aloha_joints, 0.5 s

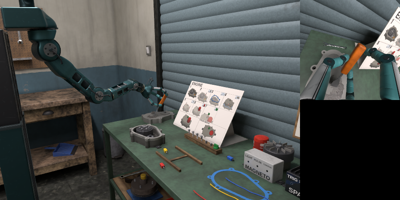R joints -18 36 66 12 -37 98, 755 154 145, 80 -28 -53, -32 -95 1, 51, tips 0 -10 154, 39 23 153, -39 23 153. Torso joints 721. Base. Camera 40 -1237 520, 40 89 -24, 91 -42 -5
[-0.312, 0.625, 1.145, 0.214, -0.638, 1.708, 0.34, 0.000, -0.010, 0.154, 0.039, 0.023, 0.153, -0.039, 0.023, 0.153, 0.721, 0.000, 0.000, 0.000]

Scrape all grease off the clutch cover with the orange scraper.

[-0.317, 0.601, 1.221, 0.188, -0.692, 1.740, 0.24, 0.000, 0.007, 0.145, 0.035, 0.020, 0.152, -0.035, 0.020, 0.152, 0.721, 0.000, 0.000, 0.000]
